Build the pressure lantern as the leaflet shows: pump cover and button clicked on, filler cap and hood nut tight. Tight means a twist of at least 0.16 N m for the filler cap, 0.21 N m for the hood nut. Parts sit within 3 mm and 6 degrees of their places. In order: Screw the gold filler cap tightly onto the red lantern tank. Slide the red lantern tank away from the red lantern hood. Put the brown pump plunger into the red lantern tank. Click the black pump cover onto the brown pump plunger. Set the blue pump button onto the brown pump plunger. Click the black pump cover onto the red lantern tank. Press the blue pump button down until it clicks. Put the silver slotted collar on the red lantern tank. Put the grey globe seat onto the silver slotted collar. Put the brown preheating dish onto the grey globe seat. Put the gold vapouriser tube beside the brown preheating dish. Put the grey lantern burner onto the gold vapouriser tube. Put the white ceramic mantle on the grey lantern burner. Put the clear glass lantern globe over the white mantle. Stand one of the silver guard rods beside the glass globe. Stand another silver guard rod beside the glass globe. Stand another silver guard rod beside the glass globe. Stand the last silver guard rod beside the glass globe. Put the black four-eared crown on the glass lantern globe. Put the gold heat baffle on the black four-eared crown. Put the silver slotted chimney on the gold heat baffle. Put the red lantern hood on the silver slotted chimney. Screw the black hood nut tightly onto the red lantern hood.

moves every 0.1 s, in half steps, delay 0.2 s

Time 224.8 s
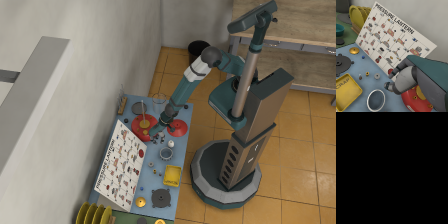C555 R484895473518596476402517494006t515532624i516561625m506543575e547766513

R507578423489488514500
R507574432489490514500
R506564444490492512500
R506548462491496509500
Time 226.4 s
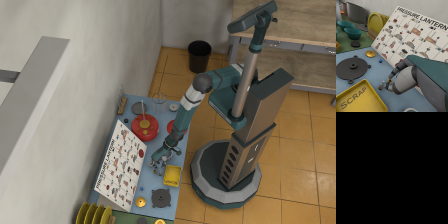C555 R485921450506594466402500483006t515532624i516561625m506543575e538792496

R500534491500498500500
R500530496
R500520500
R501510502
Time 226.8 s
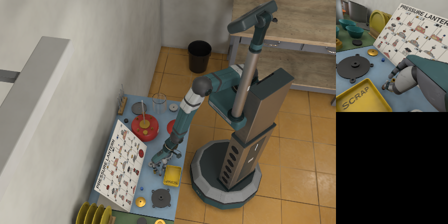C555 R485926447507594467402500481006t515532624i516561625m506543575e538796494

hold
hold
hold
Rt500504500i500496500
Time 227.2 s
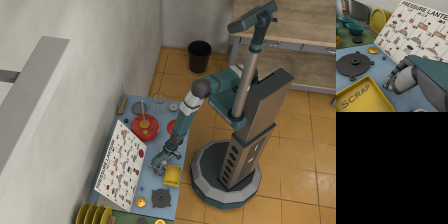C555 R485929447507594467402500481006t515532624i516561625m506543575e537799493

hold
Ri501496500
Rt500503500i501495500
Rt500503500
Ri500495500
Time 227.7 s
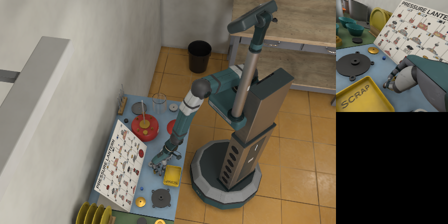C555 R485929447507594467402500481000t515535624i516557625m506543575e537799493

Rt500499500i500497500
Rt500503499i500495498m500500499
Rt500506498i501494497m500500497
Rt501507498
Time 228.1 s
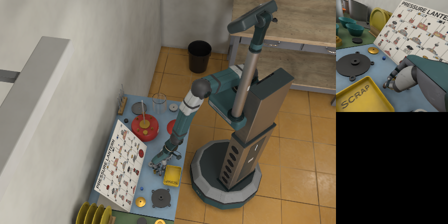C555 R485928447507594466402500481000t515536624i516554626m506543575e537799494

R500494500t501508498i501494498m500500497
R500484500m500500497
R500476500m500500497
R501474502i501492497m500500497
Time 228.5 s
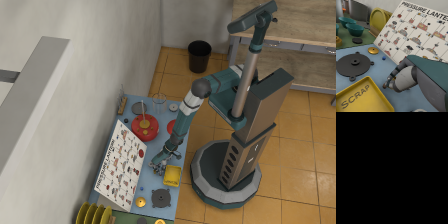C555 R485928447507594466402500481000t515537624i516554625m506543571e537799494

R500478500m500500497
R500488500m500500497
hold
Rt500507498i501493498m500500497
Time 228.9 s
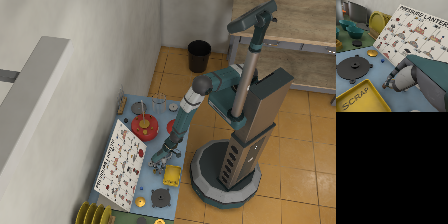C555 R485923447507594466402500481000t515537624i516553625m506544567e538795494

hold
hold
Rm500501498
hold
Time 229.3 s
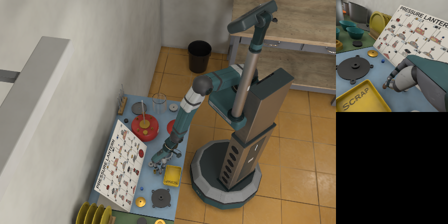C555 R485923447507594467402500481000t515537624i516553626m506544564e538794494

hold
R501488502
R502476508
R499458525500504500500
R498448546500508500500
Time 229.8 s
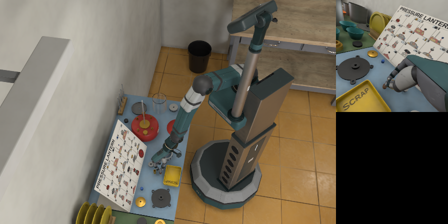C555 R485922448507594466402500481000t515537624i516553626m506545563e538794495

R497446571500512500500
R500450589500516500500
R498456599500518500500
R498460604500518500500
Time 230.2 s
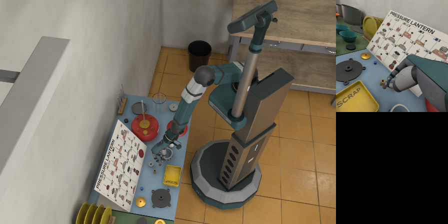C555 R485912458504594466401500487000t515537624i516553626m506545563e540784500

R499468606502520499500
R500470609502520499500
R502470608502522499500
R502472608500522500500
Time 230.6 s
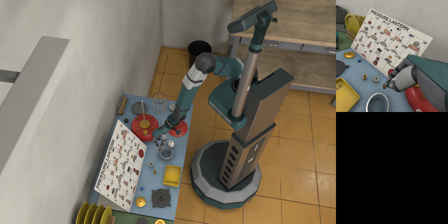C555 R484904479500594465400500501000t515537624i516553626m506545563e541774511

R499474610500522500500
R494478610502524499500
R485482610502524499500
R473490607500524500500
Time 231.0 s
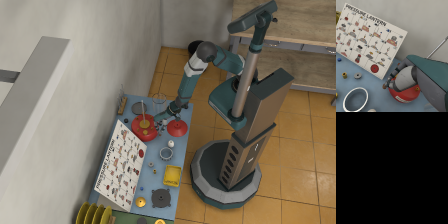C555 R484898501494594466401500517000t515537624i516553626m506545563e543767523

R457498604500524500500
R446504598500522500500
R434510593500520500500t501508498
R429514586500518500500
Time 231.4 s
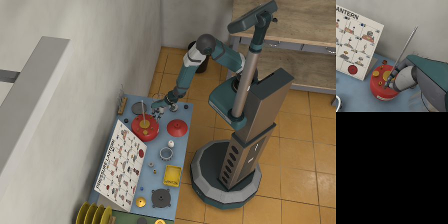C555 R478897521489594467406500533000t515537624i516553626m506545563e542765534

R430514575500514500500
R437514562501512502500
R455512544501508502500
R472508529
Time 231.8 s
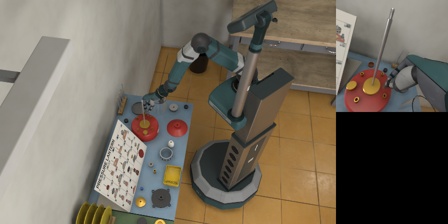C555 R464899537485594469410501544000t515538624i516553626m506545563e537770542

R487502515
hold
R501500502500500500500
hold
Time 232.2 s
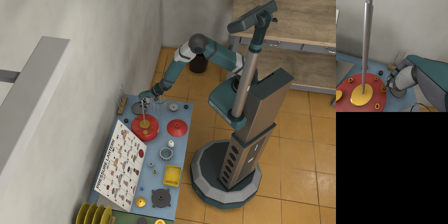C555 R459901542484594470412500547000t515538624i516553626m506545563e535774545

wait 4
R500502500
R499502503499502503500
R499504503500502504500
R499504503500502504500
R501506502
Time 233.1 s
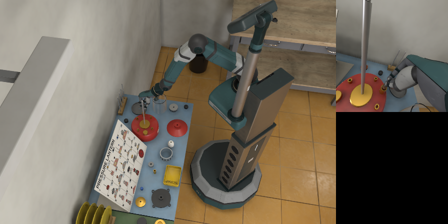C555 R459901542483594470412499547000t515538624i516553626m506545563e534775545

R501510502
R500512500
R500514500
R500520500
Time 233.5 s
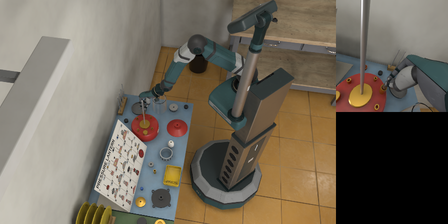C555 R459903542481593470412498548000t515538624i516553626m506545563e533776545

R500526500
R500526500
R502524499
R503518501
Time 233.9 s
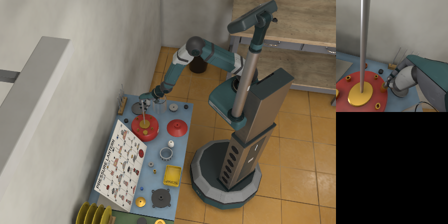C555 R458907542482593470412498548000t515538624i516553626m506545563e531779545

R501516502
hold
hold
R502500499
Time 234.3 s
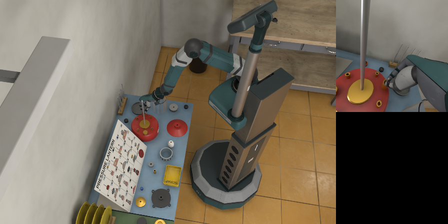C555 R458911542481593470412498548000t515538624i516553626m506545563e529782545

hold
Rt502506498i501495498
Rt500502499i500498499
R500498500t500499500i500501500
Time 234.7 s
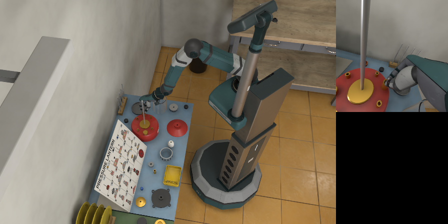C555 R459911542481593470412498548000t515538624i516553626m506545563e529783545

Rt500497500i500503500
R501496502t500495500i500505500
R503494510500502500500t500483500i499519499m500499505
R506492521499506498500t500485500m500499504
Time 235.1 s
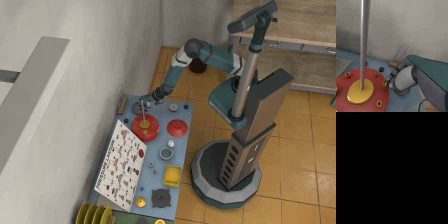C555 R459911542481593470412498548000t515535624i516556626m506545563e529782545

R510488542497510495500t500490500i499513500m500499508
R507484559496514493500i500504500m500500506
R486494563496514493500m500500506
R460512551497510495500
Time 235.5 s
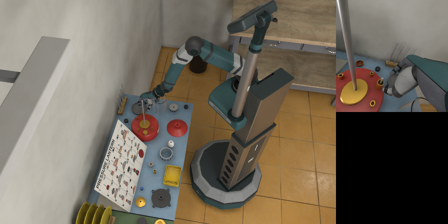C555 R460909548482594470415500552022t515521624i515573625m506543569e531781548

R433536531m500500502
R419552513502500499500
R417564499503494501500
R422570487504492504500
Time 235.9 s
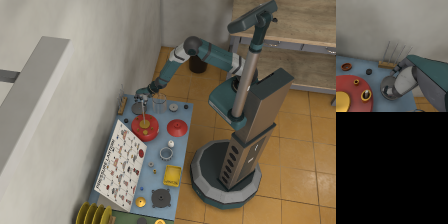C555 R450913556483594469418504557022t515521624i516573625m506543574e529785552

R436570478503492505500
R451564473503492505500
R470544475503494505500
R483526479502494504500
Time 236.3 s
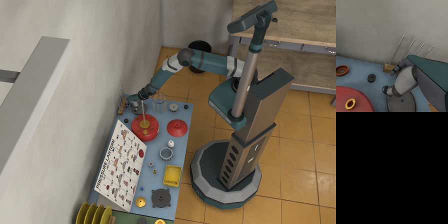C555 R436927553484594470415502553022t515521624i516573625m506543574e521804551

R492510488
hold
hold
R500500500
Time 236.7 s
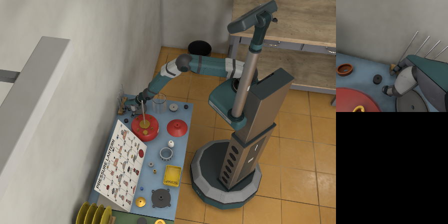C555 R432932550483594471413500550022t515521624i516573625m506543574e519812549

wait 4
R496502493
R492504484500498500500
R487508473500496500500
R482510469500494500500
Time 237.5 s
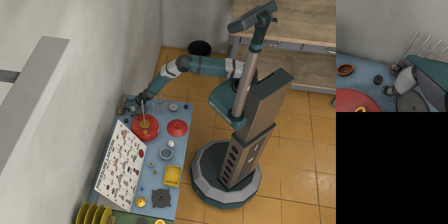C555 R432932549483594470413500550022t515521624i516573625m506543574e519813549

R485518474
R489522483
R498522492500498500500
R500514496
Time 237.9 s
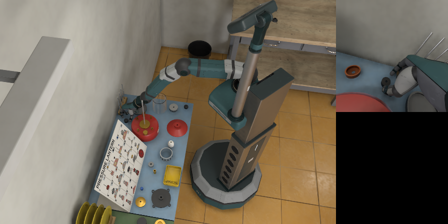C555 R429935544484594470412500547022t515521624i516573625m506543574e519817546

hold
R500502500
hold
hold
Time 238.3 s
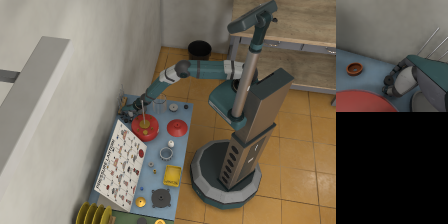C555 R428938543485594470411500546023t515521624i516573625m506543574e518820545

Rt500505500i500496500
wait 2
Rt500504500i500496500
Rt499504500
Rt499504500i499496500
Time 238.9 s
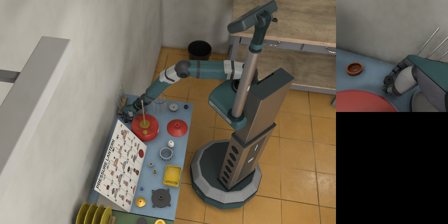C555 R428938543485594470411500546017t516525624i516569625m506543574e518820545

Rt499505500i499496500
Rt500505500i500496500
Rt500508498i501493498m500500499
Rt501516495i503485495m500500497
R501500502t502523491i504478492
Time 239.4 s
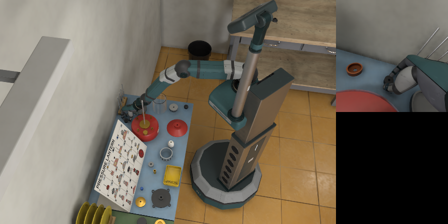C555 R428937543485594470411500546012t516528625i515566626m506543574e518820545

R503492505t501516495i502486496m500500497
R505482511500502500500t500509498i500492498m500500497
R513468527500506500500m500500497
R525456541500508500500m500500497
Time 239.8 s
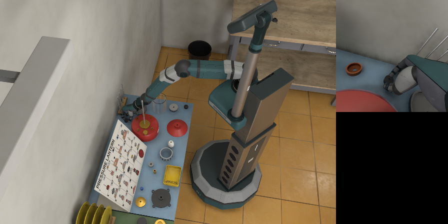C555 R429937543484594470411500546010t515530624i516565625m507544570e518819546

R536436551500510500500m500500497
R547420550500508500500t501511497i502490497m500500497
R553408534500506500500t501513496i502488496m500500497
R559404516500504500500t501515495i502486495m500500497
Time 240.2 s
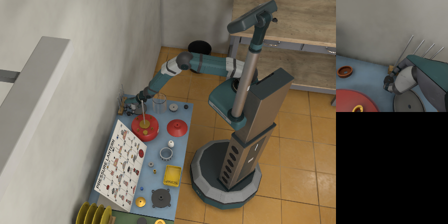C555 R434926552482594470414500551011t515529624i515565625m507544567e520808549

R562406494t502518495i503483495m500501498
R566414476499496498500t502520494i503481494
R566440458501494497500t502522493i503479493m500501499
R563468451501492497500
